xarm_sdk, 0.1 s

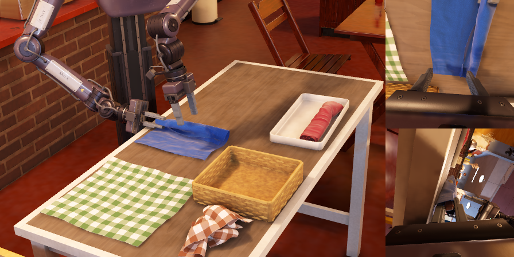R 439 -50 28, 77 63 -3, -23 33 92, 18. L 589 -9 107, 17 13 -98, -63 78 0, 72. Base. Camera 2163 -546 905, -84 30 -45, 36 93 -6
right.set_servo_cartesian([438.9, -50.0, 28.4, 91.7, 23.5, 129.9])
right.set_gripper_position(138)
left.set_servo_cartesian([589.0, -9.4, 107.5, -180.0, 12.3, -141.0])
left.set_gripper_position(559)
base.move(0.0, 0.0, 0.0)

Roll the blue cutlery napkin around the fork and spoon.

right.set_servo_cartesian([440.8, -52.8, 28.8, 92.0, 15.3, 130.0])
right.set_gripper_position(76)
left.set_servo_cartesian([588.7, -9.3, 107.4, -180.0, 12.4, -140.9])
